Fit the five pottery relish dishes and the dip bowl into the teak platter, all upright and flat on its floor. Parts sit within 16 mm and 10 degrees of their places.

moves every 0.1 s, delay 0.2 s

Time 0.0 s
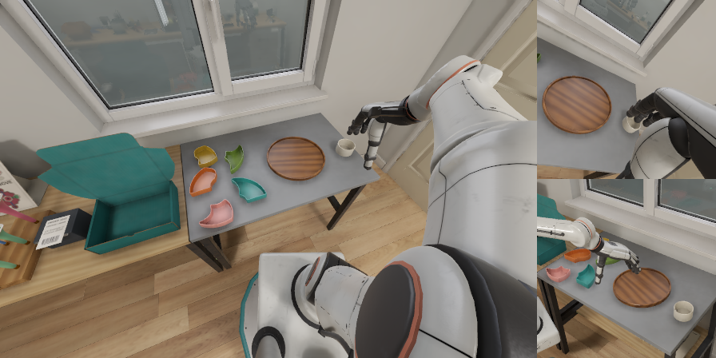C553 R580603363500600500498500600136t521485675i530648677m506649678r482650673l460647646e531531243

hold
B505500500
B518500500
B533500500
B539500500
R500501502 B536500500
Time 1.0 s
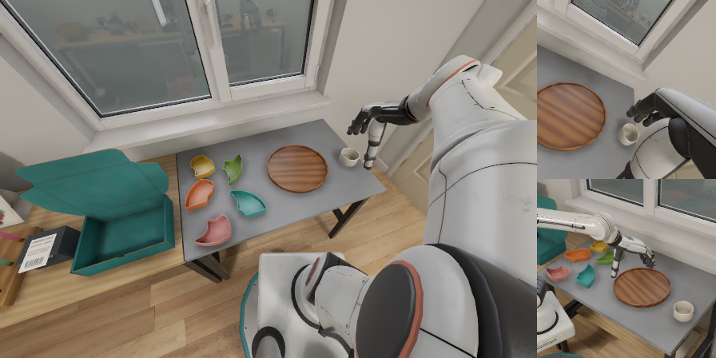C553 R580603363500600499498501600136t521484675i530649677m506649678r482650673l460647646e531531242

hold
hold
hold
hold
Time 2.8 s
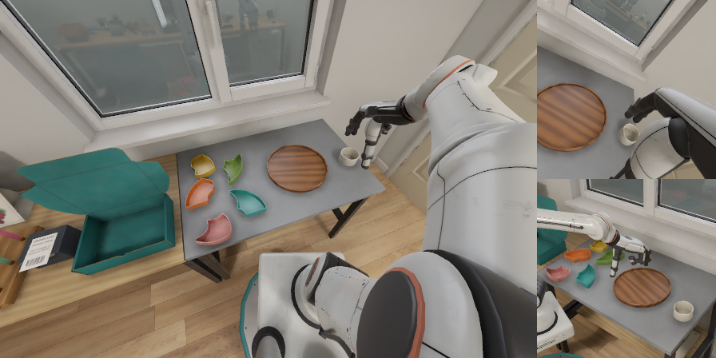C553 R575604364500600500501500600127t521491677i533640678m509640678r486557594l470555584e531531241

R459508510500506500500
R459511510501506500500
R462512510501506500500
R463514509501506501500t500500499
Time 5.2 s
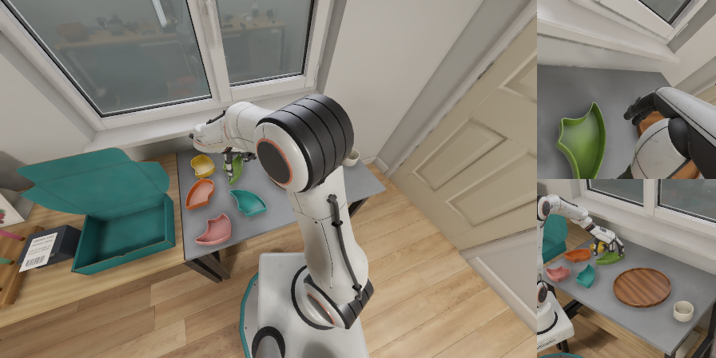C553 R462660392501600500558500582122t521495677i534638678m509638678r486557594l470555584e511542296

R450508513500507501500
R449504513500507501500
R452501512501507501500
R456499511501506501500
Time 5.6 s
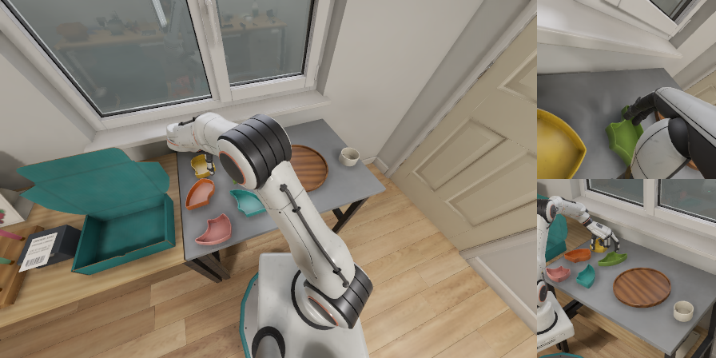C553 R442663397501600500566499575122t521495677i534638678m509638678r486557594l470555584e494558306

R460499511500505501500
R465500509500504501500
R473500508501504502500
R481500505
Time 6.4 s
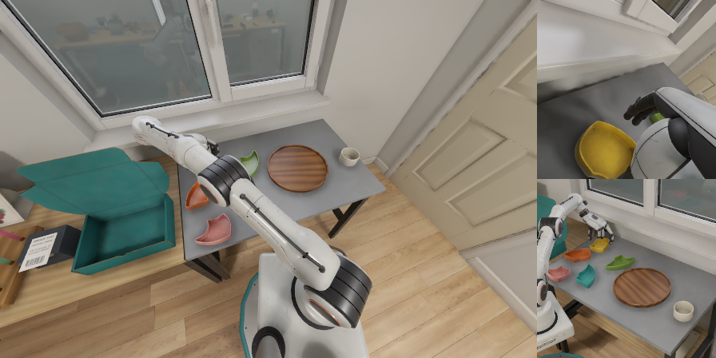C553 R418664403501600500575499567122t521495677i534638678m509638678r486557594l470555584e478587314

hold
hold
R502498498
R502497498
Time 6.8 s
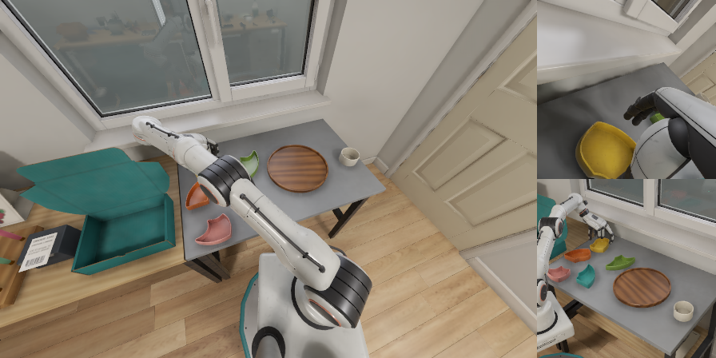C553 R419664403500600500574499567122t521495677i534638678m509638678r486557594l470555584e478587314

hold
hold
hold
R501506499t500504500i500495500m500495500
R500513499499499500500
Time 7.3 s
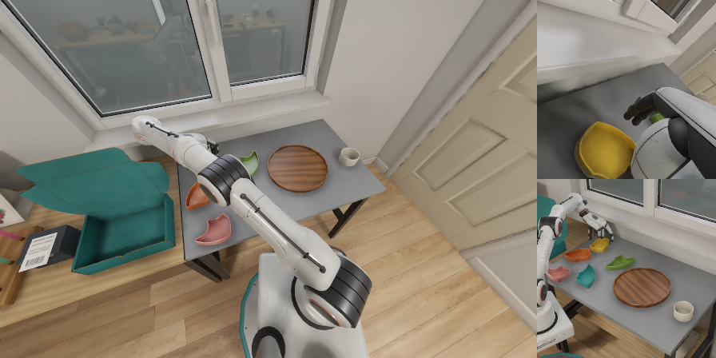C553 R419664403500600500574499567122t521495677i534638678m509638678r486557594l470555584e478586313

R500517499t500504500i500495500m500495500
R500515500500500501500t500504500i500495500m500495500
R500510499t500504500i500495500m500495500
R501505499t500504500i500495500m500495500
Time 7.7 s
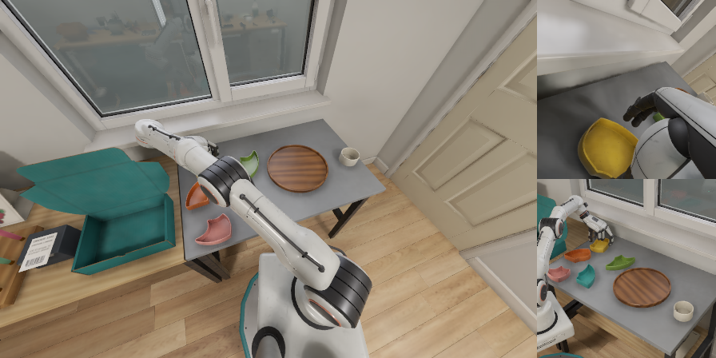C553 R418670403501600499574500567112t522499677i534633678m509633678r486557594l470555584e478589314

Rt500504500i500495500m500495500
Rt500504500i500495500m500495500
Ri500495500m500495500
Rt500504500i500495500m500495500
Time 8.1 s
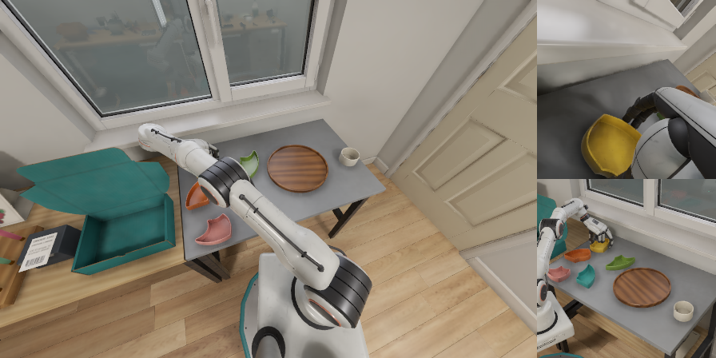C553 R418672403500600500574500567101t522504677i534626678m509626678r486557594l470555584e478589314

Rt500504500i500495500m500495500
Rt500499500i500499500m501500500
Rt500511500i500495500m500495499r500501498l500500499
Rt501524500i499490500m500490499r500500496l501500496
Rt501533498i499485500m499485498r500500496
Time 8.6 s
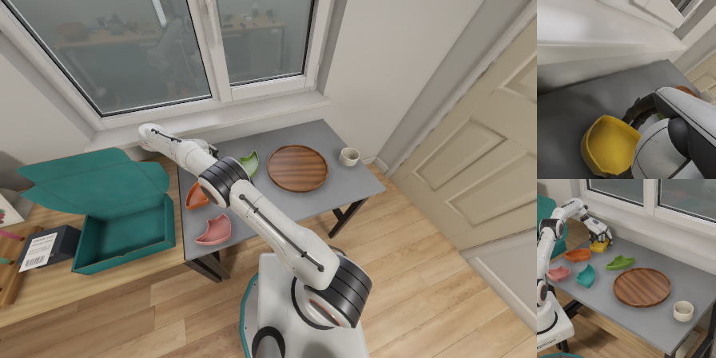C553 R418672403500600500574500567094t522506677i534622678m509622678r486557593l470555584e478589314

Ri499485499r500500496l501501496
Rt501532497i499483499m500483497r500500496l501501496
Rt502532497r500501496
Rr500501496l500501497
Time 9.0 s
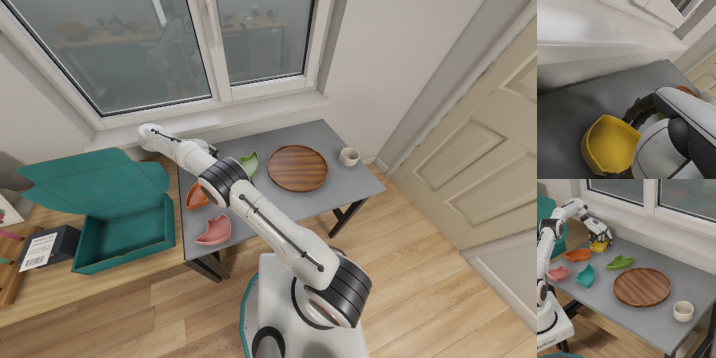C553 R418672403500600500574500567091t521509677i534621678m509621678r486557588l470556579e478589314

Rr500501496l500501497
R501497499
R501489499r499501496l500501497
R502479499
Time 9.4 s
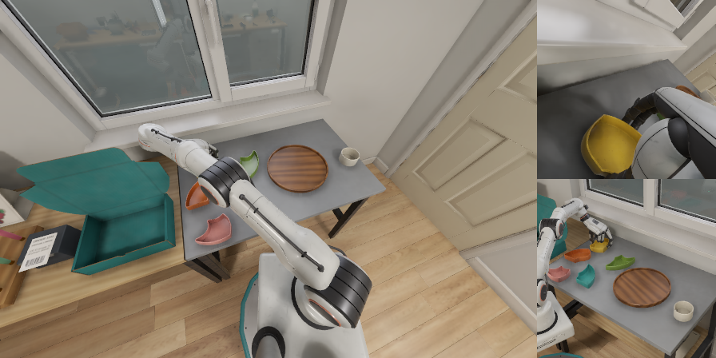C553 R418672403500600500574500567090t522509677i534621678m509621678r486558583l470557575e478589314

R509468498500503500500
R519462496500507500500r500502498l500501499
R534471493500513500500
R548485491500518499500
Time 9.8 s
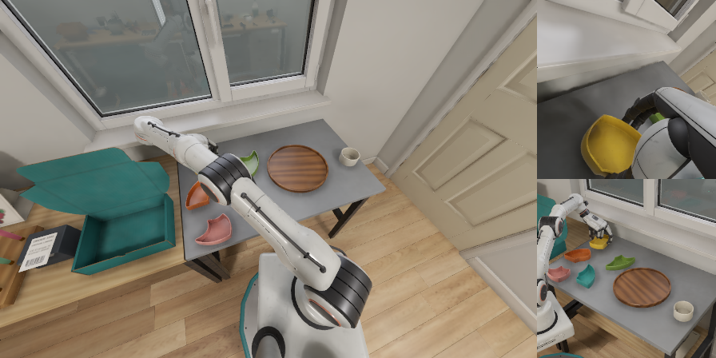C553 R422661403500600500577500564090t522509677i534621678m509621678r486559581l469558573e480582313

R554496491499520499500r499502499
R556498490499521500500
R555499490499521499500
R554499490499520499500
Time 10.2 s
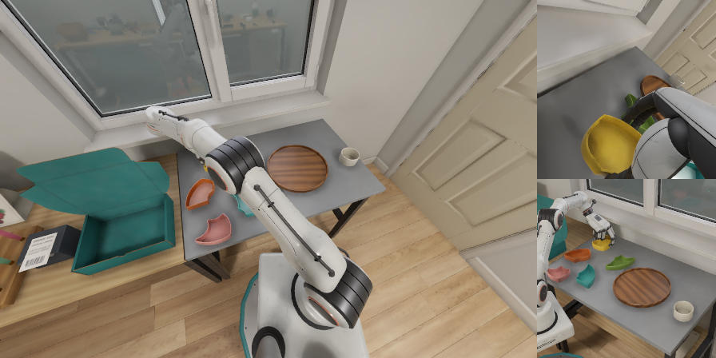C553 R444657399499600500592501539090t522509677i534621678m509621678r485561579l469559572e490568313

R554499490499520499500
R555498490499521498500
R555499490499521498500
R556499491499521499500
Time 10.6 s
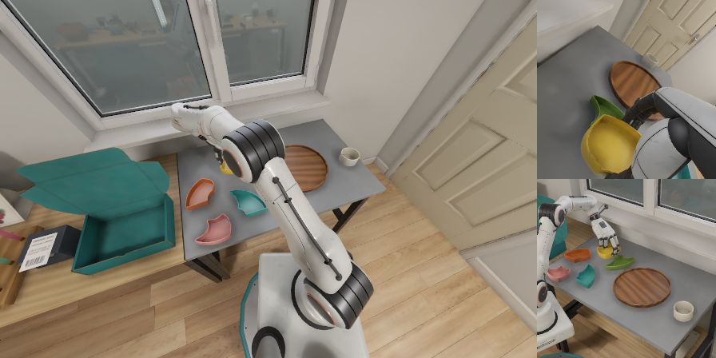C553 R467657396499600500600501509090t522509677i534621678m509621678r485561579l469559572e499560313

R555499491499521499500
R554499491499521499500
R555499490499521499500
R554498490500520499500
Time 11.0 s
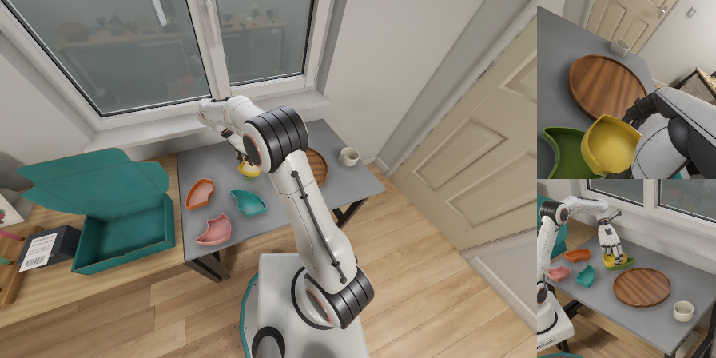C553 R490657392499600500597501477090t522509677i534621678m509621678r485561579l469559572e510554314

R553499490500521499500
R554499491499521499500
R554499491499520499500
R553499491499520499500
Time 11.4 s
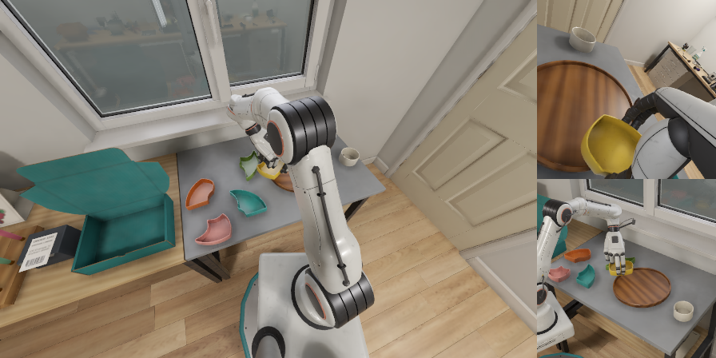C553 R514657389499600501585501448090t522509677i534621678m509621678r485561579l469559572e521549314

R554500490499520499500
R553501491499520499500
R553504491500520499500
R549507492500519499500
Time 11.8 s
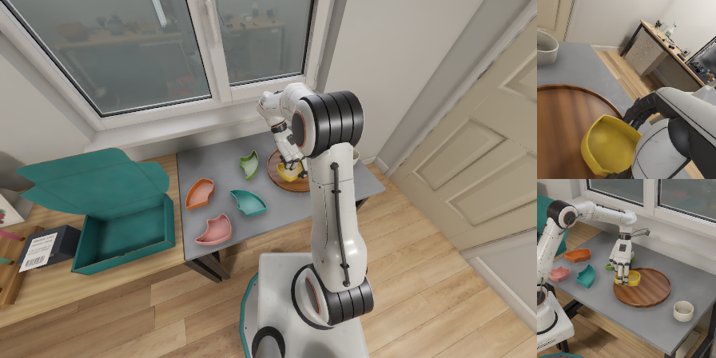C553 R537658385499600500566500425090t522509677i534621678m509621678r485561579l469559572e532548316

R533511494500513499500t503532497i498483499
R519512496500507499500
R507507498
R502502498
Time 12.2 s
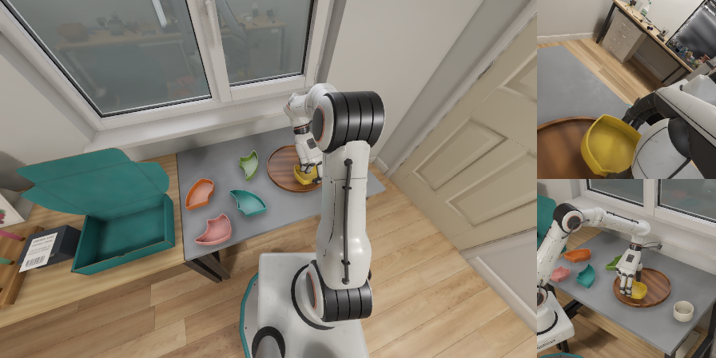C553 R552662383500600500549501413090t523509677i534621678m509621678r485561579l469559572e539549318

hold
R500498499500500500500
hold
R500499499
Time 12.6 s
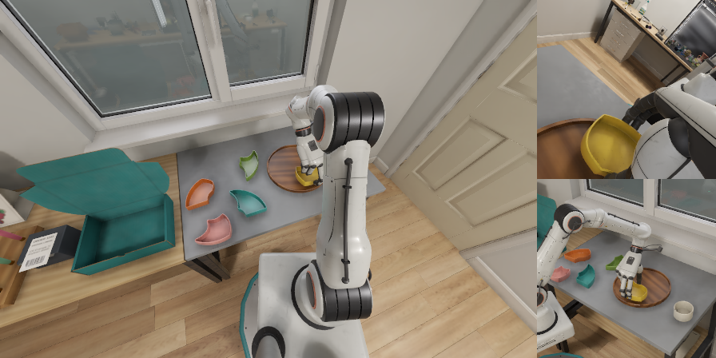C553 R553663383500600500549500413090t523509677i534621678m509621678r485561579l469559572e539549318

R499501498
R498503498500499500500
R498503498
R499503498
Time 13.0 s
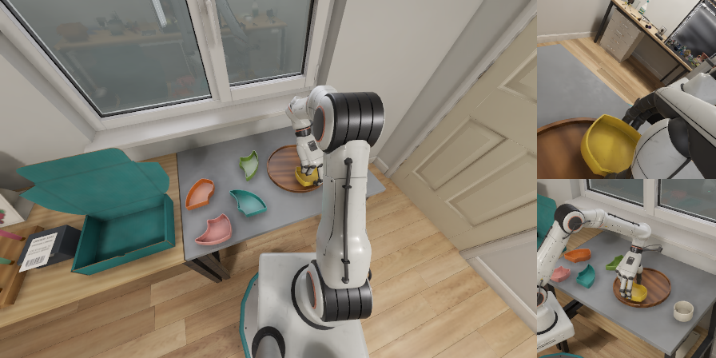C553 R552664382500600500549500413090t523509677i534621678m509621678r485561579l469559572e539549319

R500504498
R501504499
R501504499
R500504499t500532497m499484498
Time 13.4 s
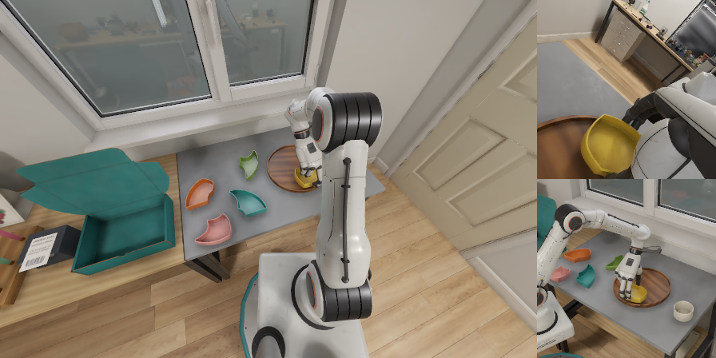C553 R552667382500600500549500413090t523509677i534621678m509621678r485561579l469559572e539550319

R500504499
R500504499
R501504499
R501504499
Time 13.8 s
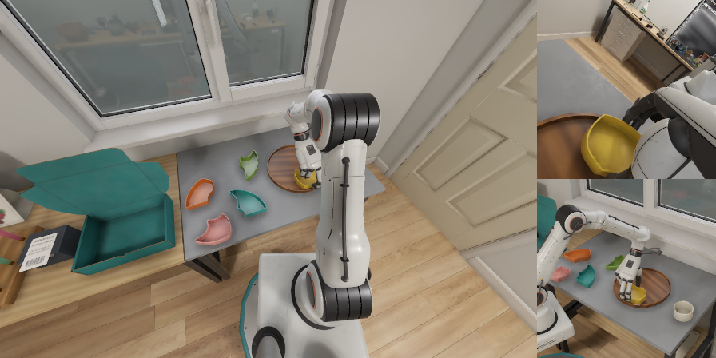C553 R552669382500600500549500413090t522509677i533621678m508621678r485561579l469559572e538551320

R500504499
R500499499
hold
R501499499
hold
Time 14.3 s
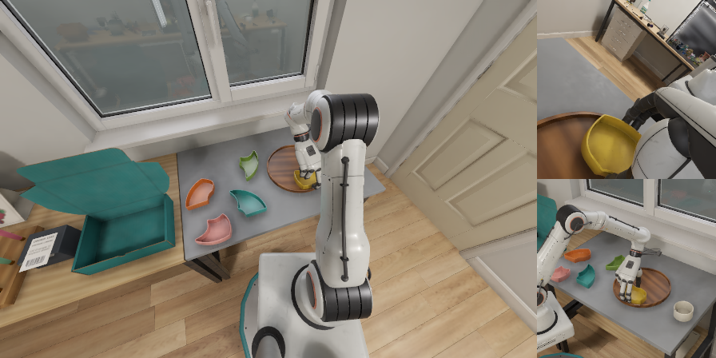C553 R552670382500600500549500413090t522509677i533621678m508621678r485561579l469559572e538551320

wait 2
R500499499t501520500i500490500m500490499
Rt500503500i500498500m500498500
Rt500499500i500501500m500501500
Rt500499500i500502500m500502500
Rt500499500i500502500m500502500
Rt500498500i500502500m500502500
Rt500493500i500508500m500508500r500498503l501498503
Rt500488500i500513500m500513500r500499505l501497504
Rt500490500i500513500m500513500r501495507l501497508
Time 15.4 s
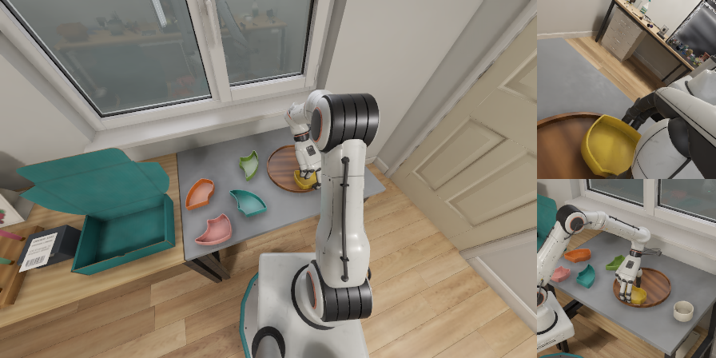C553 R552669382500600500549500413100t522504677i534625678m508625678r485561580l469559573e538551320

Rt500495500r500498508
Rr500500506l501499505
Rr500501505l501500504
R500496499r500500503
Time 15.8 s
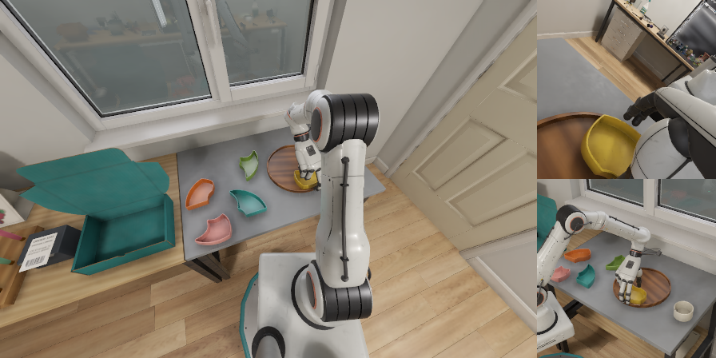C553 R552670382500600500549500413123t522494677i534638678m508638678r486557588l469556580e538551320

R500488499r500500503l501500502
R495481496r500500502l500500501
R482479487m501500500
R469482478
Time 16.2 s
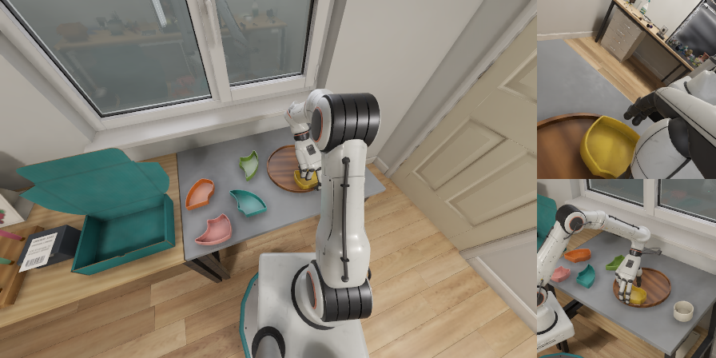C553 R552666382500600500549500413123t522494677i534638678m508638678r486558593l470555584e538549318

R461489473
R458496471
R457499471
R457499470
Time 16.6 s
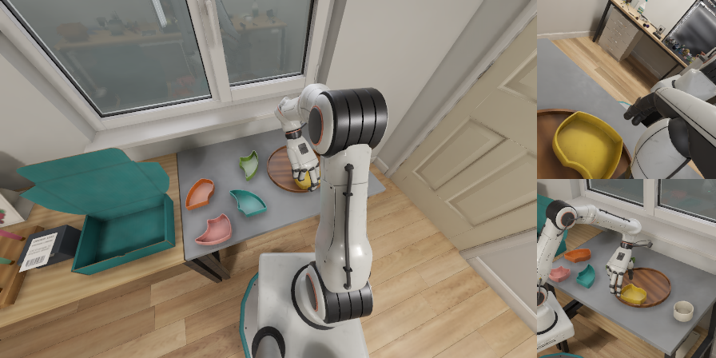C553 R537660372501600501549501413123t522494677i534638678m509638678r486558593l469555584e533543309

R456499470
R456500470
R457500470
R457499470
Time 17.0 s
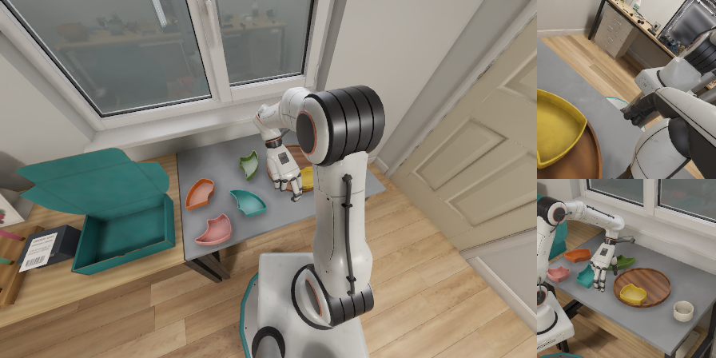C553 R516660358501600501549500413123t522494677i534638678m509638678r486558593l469555584e527540303

R456499470
R457500470
R457500470
R457500471
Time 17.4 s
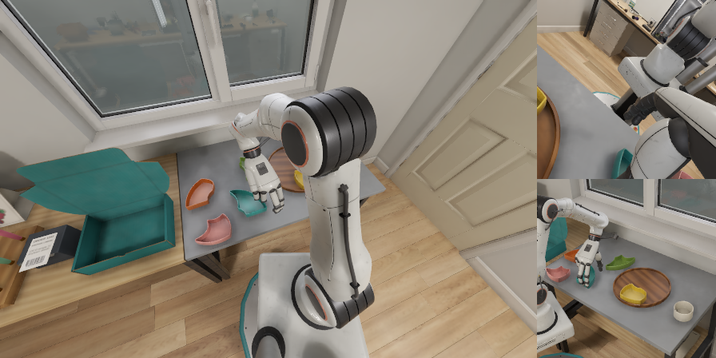C553 R499660346501600501549500413123t522494677i534638678m509638678r486558593l469555584e521539297

R456500471
R457500471
R457500470
R457501470
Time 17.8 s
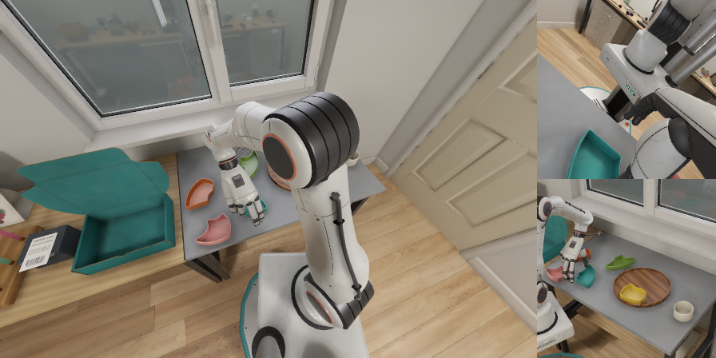C553 R480660334501600501549500413123t522494677i534638678m509638678r486558593l469555584e514539294

R458503472
R464505476
R475508484
R486509491
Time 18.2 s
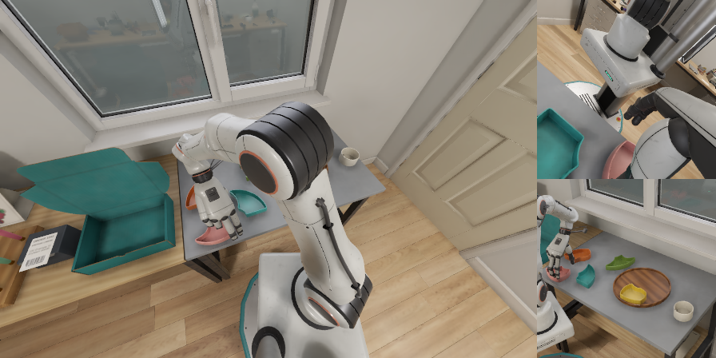C553 R461661321501600501549500413123t522494677i534638678m509638678r486558593l469555584e506542291

hold
hold
R501499500
hold
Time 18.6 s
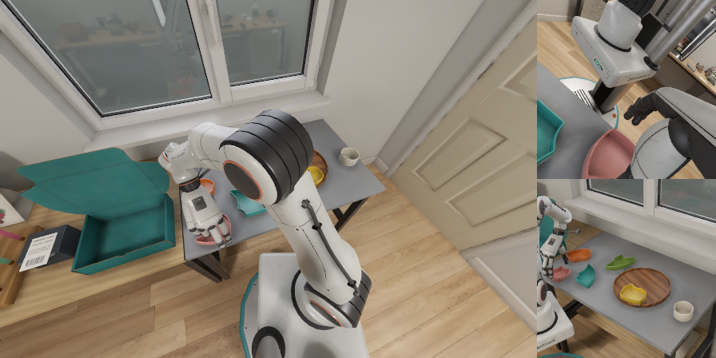C553 R456664317501600501549500413123t522494677i534638678m509638678r486558593l469555584e504543291

hold
hold
R501500500
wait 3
R500506501t500504500i500496500m500496500
R499513502500499501500m500495500
